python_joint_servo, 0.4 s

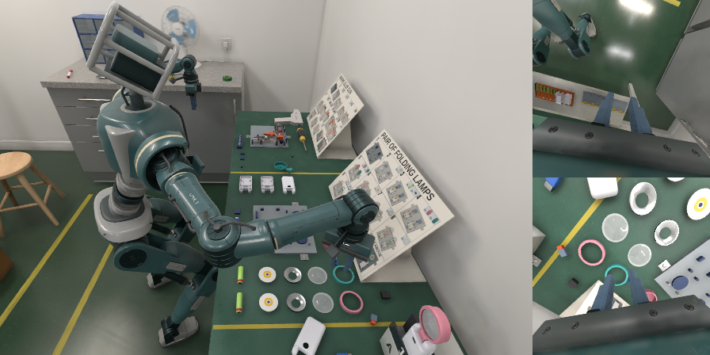R joints 114 91 -103 76 -92 100 134, 344 -636 83, 1 1 -100, -50 87 1, 26. L joints 125 89 -107 119 99 -106 5, 330 409 122, 0 0 -100, 43 90 0, 27. Torso joints 262. Base. Camera -72 -895 695, 44 66 -61, 85 -52 4
right.servo_j([1.982, 1.594, -1.793, 1.325, -1.612, 1.747, 2.346])
right.gripper.move(0.026)
left.servo_j([2.180, 1.557, -1.865, 2.070, 1.732, -1.844, 0.087])
left.gripper.move(0.027)
torso.move(0.262)
base.move(0.000, 0.000, 0.000)

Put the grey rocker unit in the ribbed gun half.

right.servo_j([1.983, 1.594, -1.792, 1.328, -1.613, 1.748, 2.349])
left.servo_j([2.179, 1.558, -1.865, 2.069, 1.732, -1.843, 0.084])
base.move(-0.014, -0.049, 0.000)
